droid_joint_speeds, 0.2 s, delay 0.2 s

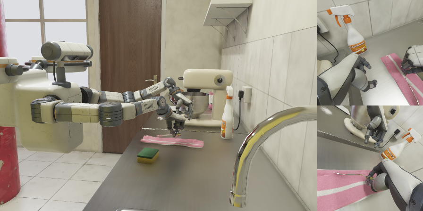R joints 91 9 -89 71 -101 45 -163, 543 130 956, 11 14 -98, 63 76 18, 0, tips 16 41 123, 17 54 124, 7 45 63, -10 43 56, -22 42 51. L joints 72 46 -38 62 81 -79 8, 581 268 1008, -6 -44 -90, -99 11 1, 24, tips 15 -19 124, 15 -74 125, 6 -43 74, -10 -40 66, -21 -39 60. Torso joints 518. Camera 610 -1075 1333, -12 97 -19, 99 13 2

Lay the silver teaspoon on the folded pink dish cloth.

[-0.04, 0.01, -0.03, 0.02, -0.05, -0.04, 0.03, 1.00, 0.000, 0.000, 0.000, 0.000, 0.000, 0.000, 0.000, 0.000, 0.000, 0.000, 0.000, 0.000, 0.000, 0.000, 0.000, 0.00, 0.00, 0.00, 0.00, 0.00, 0.00, 0.00, 0.74, 0.000, 0.000, 0.000, 0.000, 0.000, 0.000, 0.000, 0.000, 0.000, 0.000, 0.000, 0.000, 0.000, 0.000, 0.000, 0.000]
